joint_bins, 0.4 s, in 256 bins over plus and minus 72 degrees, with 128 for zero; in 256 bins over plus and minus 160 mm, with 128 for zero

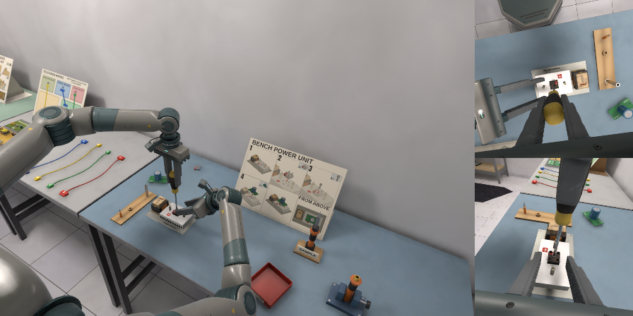R joints 48 19 -36 82 -99 77 -49, 693 3 81, 7 79 -61, 100 -8 0, 47. L joints 100 14 -97 73 -79 88 -128, 697 41 201, 0 0 -100, 11 99 0, 29. Torso joints 730. Base. Camera -12 -510 938, 75 32 -58, 42 -91 5

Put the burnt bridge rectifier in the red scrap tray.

128 128 128 128 128 128 128 94 131 128 122 128 132 124 209 37 128 128 128 128
